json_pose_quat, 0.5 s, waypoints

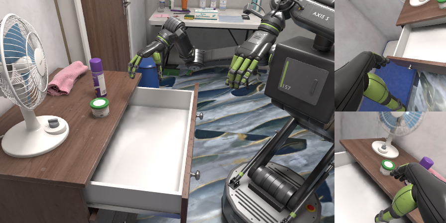R 558 -377 997, 28 21 -94, 93 -30 21, 96, tips 15 -9 124, 21 102 125, 4 103 125, -12 103 122, -28 102 104. L 426 -34 1094, 0 0 -100, -100 0 0, 96, tips 15 12 123, 21 -106 124, 4 -106 125, -13 -107 122, -28 -104 102. Camera 1019 382 1445, -49 -66 -57, -80 60 0
{"right": {"position": [0.558, -0.377, 0.997], "rotation": [0.001, 0.786, 0.591, 0.180], "gripper": 0.096, "thumb": [0.015, -0.009, 0.124], "index": [0.021, 0.102, 0.125], "middle": [0.004, 0.103, 0.125], "ring": [-0.012, 0.103, 0.122], "little": [-0.028, 0.102, 0.104]}, "left": {"position": [0.426, -0.034, 1.094], "rotation": [0.000, 0.708, -0.707, -0.001], "gripper": 0.096, "thumb": [0.015, 0.012, 0.123], "index": [0.021, -0.106, 0.124], "middle": [0.004, -0.106, 0.125], "ring": [-0.013, -0.107, 0.122], "little": [-0.028, -0.104, 0.102]}}

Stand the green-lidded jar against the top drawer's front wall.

{"right": {"position": [0.718, -0.380, 0.973], "rotation": [-0.027, 0.777, 0.601, 0.185], "thumb": [0.015, -0.010, 0.124], "ring": [-0.012, 0.104, 0.122]}, "left": {"position": [0.426, -0.034, 1.093], "rotation": [0.000, 0.708, -0.707, 0.000]}}
